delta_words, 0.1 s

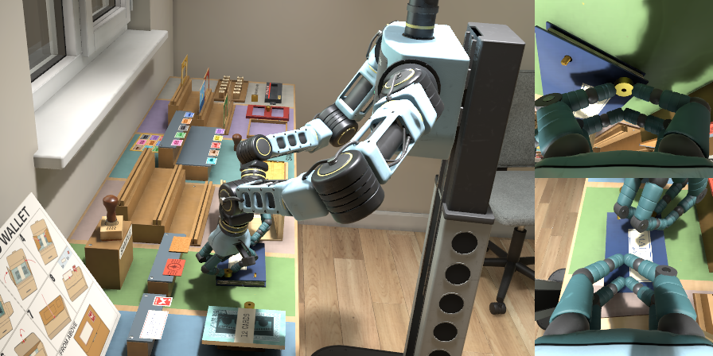R 4 751 1265, 2 71 -71, -100 0 -2, 0, tips 18 -6 130, 19 7 130, -19 8 130, -19 -5 130. L -55 776 1169, -15 96 25, -86 0 -52, 16, tips 19 16 108, 19 -16 108, -19 -6 108, -19 5 108. Base. Camera 795, 2 42 90, 100 -6 0

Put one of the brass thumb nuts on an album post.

R down 2 tipaway 0t500503499i500497498m500497499r500503499 L right 12 down 1 away 3 tipaway 1 cw 34 close 15t500497499i500506497m500504497r500496497 B500500500
